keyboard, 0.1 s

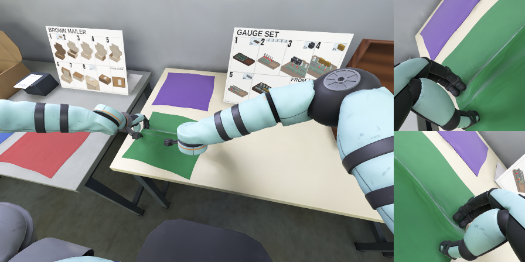R -6 502 319, 0 100 0, 26 0 97, 32, tips 13 18 104, 17 64 105, 4 61 105. L -229 502 378, 0 100 0, -25 0 -97, 33, tips 13 -16 104, 18 -62 105, 4 -62 105. Base. Head 11 46. Camera 515, -2 80 60, 100 3 0

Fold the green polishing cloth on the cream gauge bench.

R> x29 thumb 1 3 -1 index 0 -2 0 middle 0 -2 0 L> thumb 0 -4 -1 index 0 3 0 middle 1 3 -1
